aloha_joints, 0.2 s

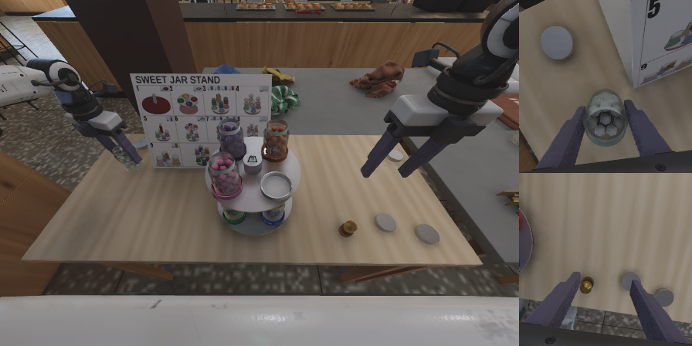R joints 111 65 -97 118 -77 96 53, 385 -284 189, 0 0 -100, 1 -100 0, 76. L joints 101 54 -115 68 -78 77 -3, 537 440 66, 0 0 -100, -25 -97 0, 57. Torso joints 354. Base. Head 0 53. Camera 145 0 495, 60 0 -80, 0 -100 0
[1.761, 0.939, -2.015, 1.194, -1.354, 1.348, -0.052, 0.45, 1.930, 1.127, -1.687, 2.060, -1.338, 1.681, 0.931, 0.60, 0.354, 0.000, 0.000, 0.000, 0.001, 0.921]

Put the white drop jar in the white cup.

[1.871, 0.952, -2.007, 1.255, -1.346, 1.448, -0.001, 0.37, 1.929, 1.129, -1.687, 2.061, -1.339, 1.680, 0.930, 0.60, 0.354, 0.000, 0.000, 0.000, 0.000, 0.921]
